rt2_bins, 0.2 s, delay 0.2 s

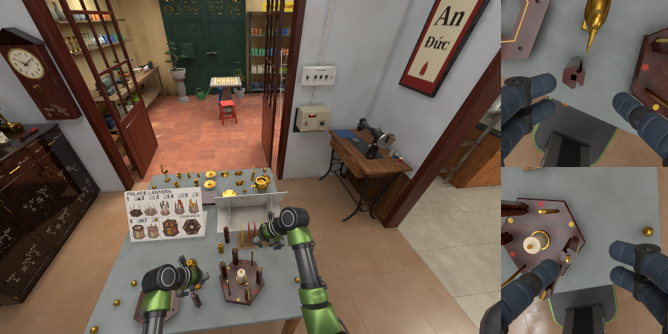R 541 -129 1098, 17 -2 -99, -9 -100 0, 40, tips 0 -29 146, 12 28 146, -12 28 146. L 458 178 1000, 16 6 -99, 35 -93 0, 45, tips 0 32 146, 12 -31 147, -12 -31 147. Base. Head -6 38. Camera 117 -9 1841, 78 -9 -61, -11 -99 0

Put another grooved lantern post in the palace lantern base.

0 128 128 128 128 128 128 173 128 128 128 128 128 128 128 128 128 129 128 126 128 128 128 163 128 128 128 128 128 128 128 128 128 128 128 128 128 128
